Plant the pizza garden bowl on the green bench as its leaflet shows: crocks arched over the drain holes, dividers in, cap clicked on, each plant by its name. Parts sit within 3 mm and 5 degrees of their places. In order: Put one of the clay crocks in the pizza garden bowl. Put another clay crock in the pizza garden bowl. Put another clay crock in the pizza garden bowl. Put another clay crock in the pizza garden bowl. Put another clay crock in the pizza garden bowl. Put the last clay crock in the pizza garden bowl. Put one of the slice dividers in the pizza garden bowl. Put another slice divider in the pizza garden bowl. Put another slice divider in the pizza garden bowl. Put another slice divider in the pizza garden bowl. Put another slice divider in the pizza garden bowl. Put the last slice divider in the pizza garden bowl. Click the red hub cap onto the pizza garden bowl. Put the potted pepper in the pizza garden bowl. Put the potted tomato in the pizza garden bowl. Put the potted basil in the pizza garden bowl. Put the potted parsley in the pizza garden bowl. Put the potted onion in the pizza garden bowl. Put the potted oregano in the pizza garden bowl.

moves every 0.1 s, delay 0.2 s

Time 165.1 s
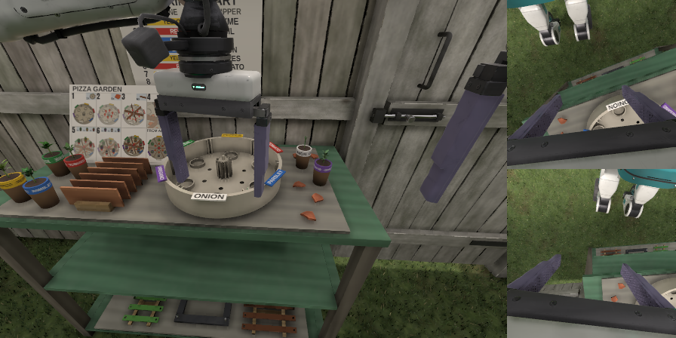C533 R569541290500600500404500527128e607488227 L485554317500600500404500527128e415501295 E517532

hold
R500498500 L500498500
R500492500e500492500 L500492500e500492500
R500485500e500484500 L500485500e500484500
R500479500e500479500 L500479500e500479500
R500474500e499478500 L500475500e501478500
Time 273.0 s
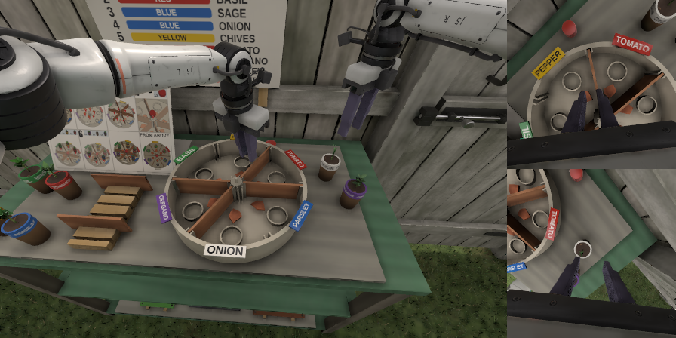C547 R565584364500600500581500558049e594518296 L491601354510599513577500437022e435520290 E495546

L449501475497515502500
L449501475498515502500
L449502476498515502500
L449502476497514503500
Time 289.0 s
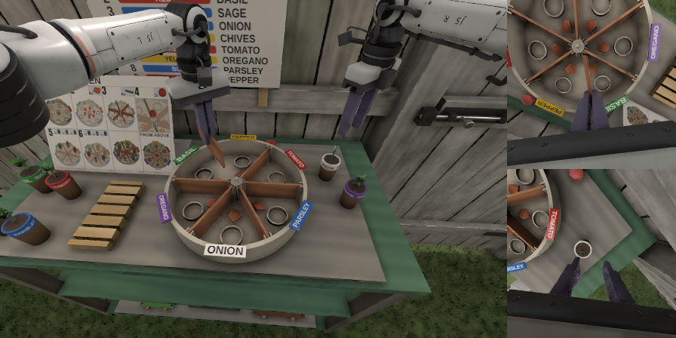C547 R565584364500600500581500558049e594518296 L473591359500600500414500449005e441525292 E495546

L503512501
hold
hold
hold
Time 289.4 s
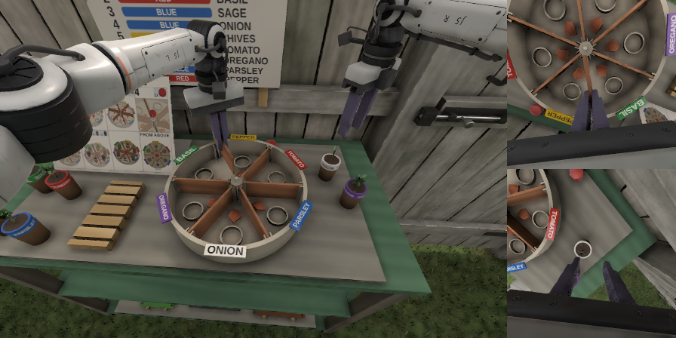C547 R565584364500600500581500558049e594518296 L477597360501600500411501454005e444528292 E495546

L500502501500501501500
L500505501
L500507500
L500507500
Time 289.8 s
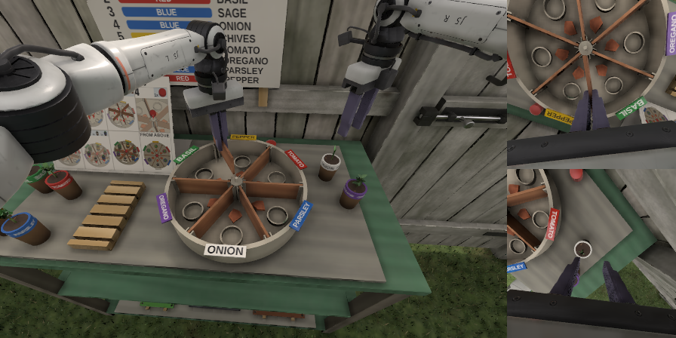C547 R565584364500600500581500558049e594518296 L477598360500600500411500455005e445528292 E495546

L500507500
L500509500
L500513500
L500517500
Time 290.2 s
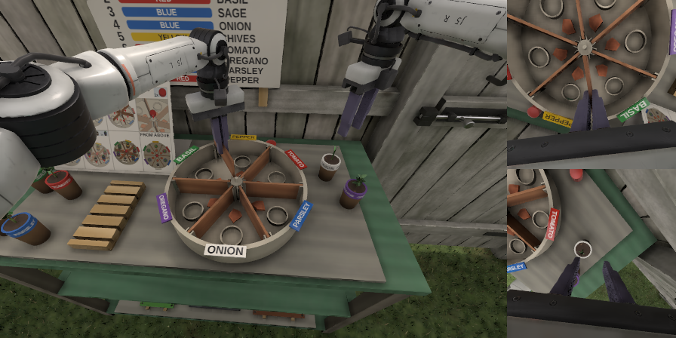C547 R565584364500600500581500558049e594518296 L477601360500600500411500455005e445530292 E495546

L500520500
L500520500
L500519500
L500516500
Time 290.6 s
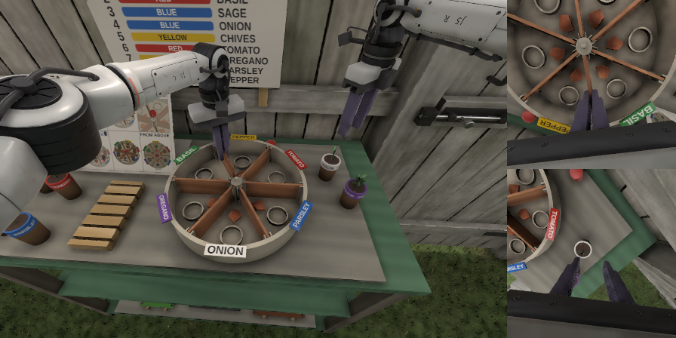C547 R565584364500600500581500558049e594518296 L477610360500600500411500455005e445534292 E495546

L500512500
L500507500
L501503500
hold
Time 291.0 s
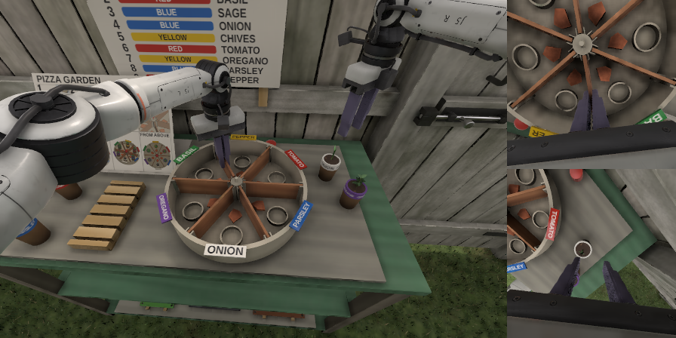C547 R565584364500600500581500558049e594518296 L477615360500600500411500455005e445537292 E495546

hold
L500500500500500500517
hold
hold
hold
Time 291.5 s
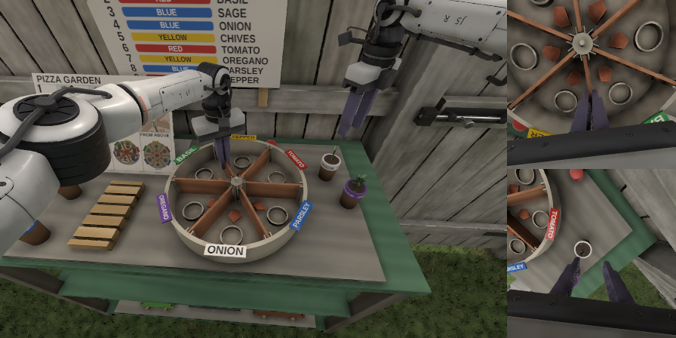C547 R565584364500600500581500558049e594518296 L477615360500600500411500454005e445538293 E495546

hold
hold
R490504507503502502507 L500488500
R479509515505504504500 L500475500
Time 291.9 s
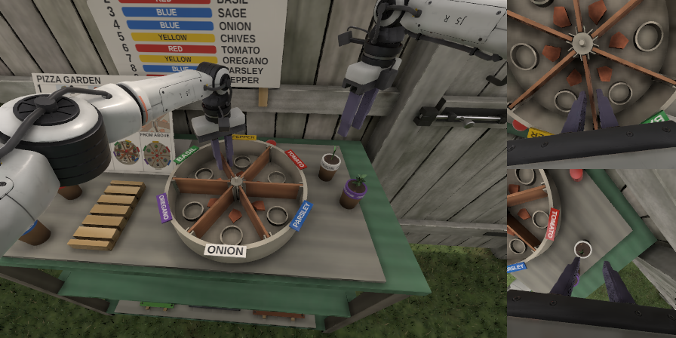C547 R564584365500600500582500558049e594518296 L477615360500600500411500454022e445538292 E495546

R470513522507506505500 L495472499500498500500
R464515526509507505500 L489477496500496500500
R461516528511507505500 L477483493500491500500e469480498
R461516529512507506500 L466488489500486500500
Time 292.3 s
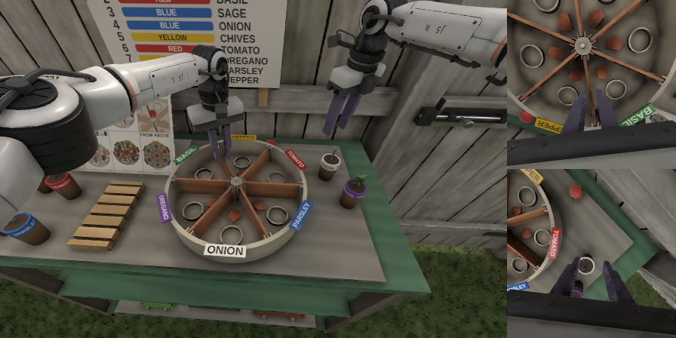C547 R552589373494599510586500551056e589521299 L475605359500600500412500452022e440531292 E495546

R461516529512507506500 L459493486499483499500
R461516529511507505500 L457495485499482499500
R461516529512507505500 L456496485499482500500
R462515529512507505500 L455496485499482500500
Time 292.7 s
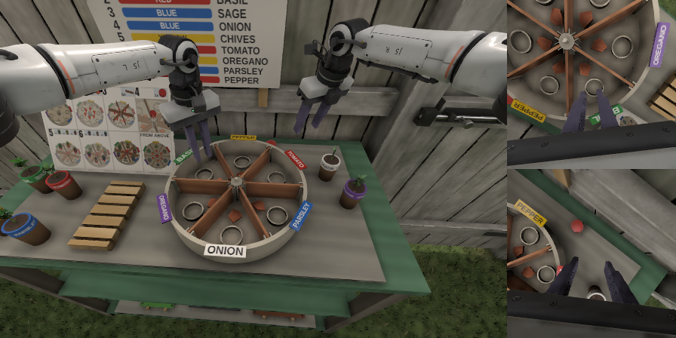C547 R535597385488596526591500542056e580527302 L458601353500600501426501432022e421524288 E495546

R466514527511507504500 L455495485500482500500
R469512524510506503500 L456495485500482500500
R475510519509504502500 L456496485499482500500e471492482
R483507514507503502500 L456496486499482500500
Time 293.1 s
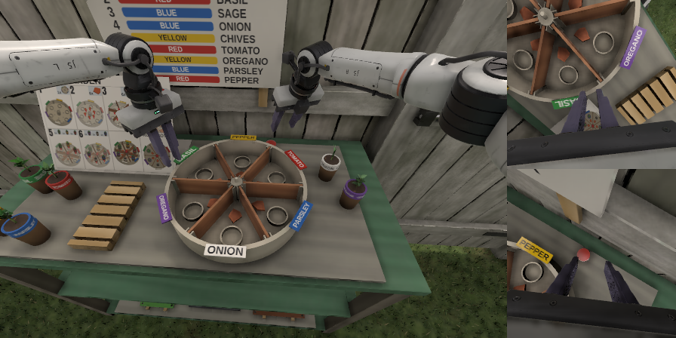C547 R520603396486590542595500533056e569532305 L439599346500600501448501415022e403521280 E495546

R492503508 L456495486499482500500
L456496485499482501500
L456496485499482501500
R500500500 L456495485500482500500
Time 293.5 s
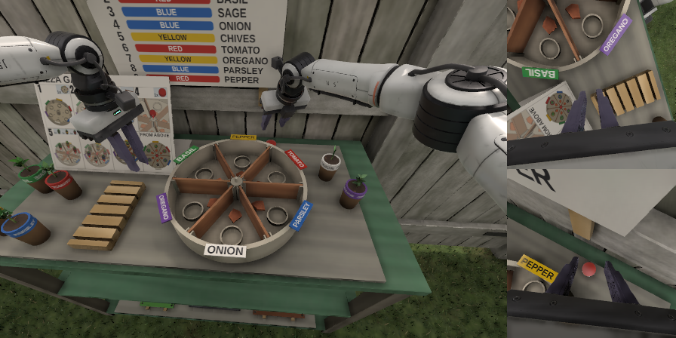C547 R515605400485587548595500530056e564534305 L420597340500600500473500404022e391518271 E495546

L456495485500482500500
L455496485499482500500
L456496486499482500500e484499478
L456496486500482500500e486497479
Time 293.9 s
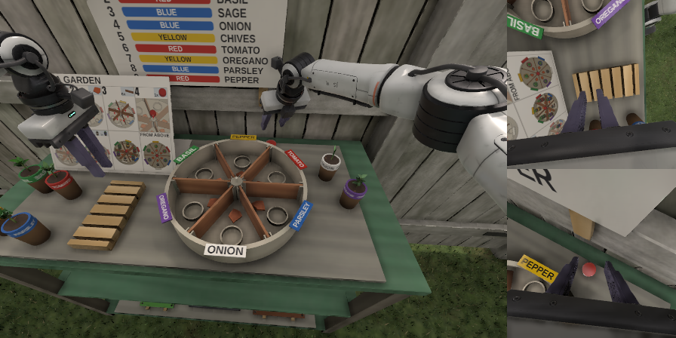C547 R515605400485587548595500530056e565534305 L398595332500600500504500400022e382519260 E495546

L456495485500482501500e487500481
L456495485500482501500
L459496487500483500500
L464497488499485500500
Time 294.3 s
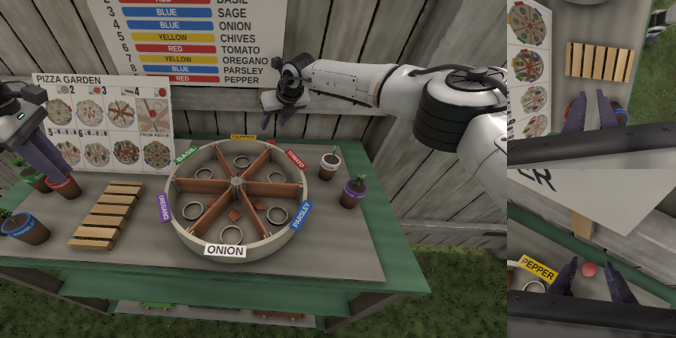C547 R515605400485587548595500530056e565534305 L381593326500600501528501404022e376519251 E495546

L471497490499489501500
L479498493500492501500
L489499497500495500500
L496500499
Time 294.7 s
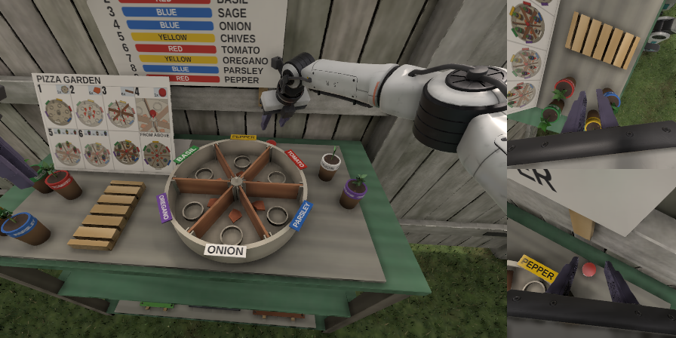C547 R515605400485587548595500530056e565534305 L367592322500600500546500411022e373521247 E495546

hold
hold
R500510500
R500521500
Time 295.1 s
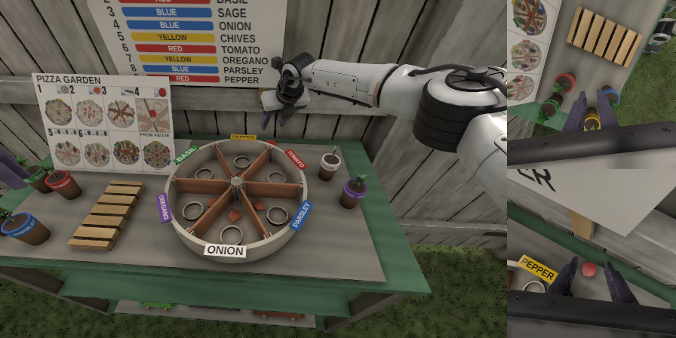C547 R515605400485587548595500530056e565534305 L367592321500600500547500411022e373521247 E495546

R500529500
R500532500500501500500
R499531500
R500527500
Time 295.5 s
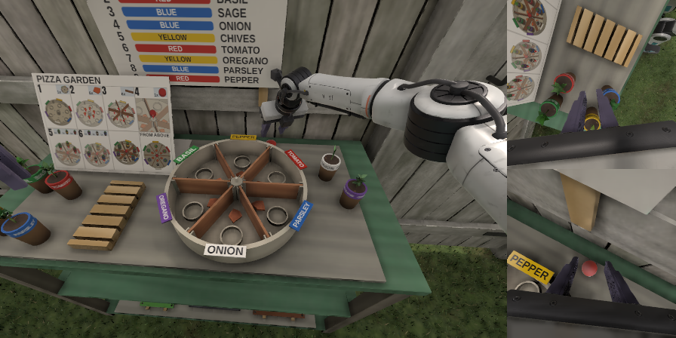C547 R515616400485587547595500530056e562541305 L367592321500600500546500411022e373521247 E495546

R500520501
R500514500
R500507500
hold
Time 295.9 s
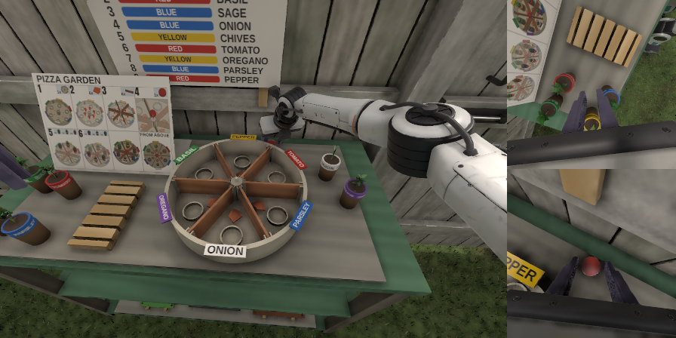C547 R515625400485587548596500529056e560547304 L367592321500600500546500411022e373521247 E495546

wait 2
R500500500500500500460
R500500500500500500460
R500500500500500500460
hold
R500500500500500500461
